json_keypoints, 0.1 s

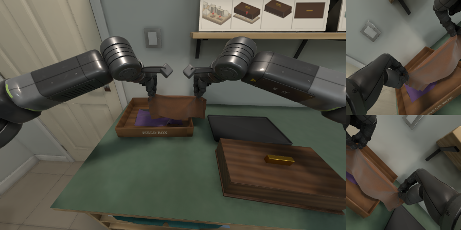R 620 -102 203, 31 0 -95, 93 23 30, 0, tips 15 34 124, 23 45 124, 6 43 124, -10 43 56, -22 42 51. L 621 88 205, 32 1 -95, -93 18 -31, 0, tips 20 -39 123, 20 -53 126, 5 -36 119, -10 -43 56, -22 -42 51. Base. Head 0 26. Camera 176 2 412, 81 0 -59, 0 -100 0
{"right": {"points": [583.6, -102.2, 317.4, 611.1, -104.5, 200.2, 629.6, -100.0, 206.2], "thumb": [14.7, 33.8, 123.5], "index": [22.9, 44.9, 123.9], "middle": [6.0, 43.1, 123.7], "ring": [-10.3, 43.0, 55.7], "little": [-21.8, 42.2, 50.8]}, "left": {"points": [582.6, 86.8, 319.2, 611.2, 89.4, 202.3, 629.9, 85.7, 208.5], "thumb": [19.6, -39.5, 122.8], "index": [20.4, -53.0, 125.9], "middle": [4.6, -35.8, 119.1], "ring": [-10.2, -43.3, 55.9], "little": [-22.1, -41.9, 50.8]}, "base": [0.0, 0.0, 0.000], "head": [0.001, 0.449]}

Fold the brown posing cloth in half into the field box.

{"right": {"points": [583.6, -103.1, 317.4, 611.1, -105.2, 200.2, 629.6, -100.6, 206.2], "thumb": [19.0, 63.0, 110.7], "index": [18.7, 33.0, 117.6], "middle": [3.9, 32.1, 116.5], "ring": [-10.5, 43.3, 55.6], "little": [-21.4, 42.1, 50.7]}, "left": {"points": [582.6, 86.3, 319.2, 611.3, 89.2, 202.3, 629.9, 85.5, 208.5], "thumb": [19.1, -64.0, 110.9], "index": [19.8, -36.0, 118.5], "middle": [4.0, -33.1, 117.2], "ring": [-10.2, -43.7, 55.3], "little": [-21.7, -41.9, 50.8]}, "base": [0.8, 32.6, 0.003]}
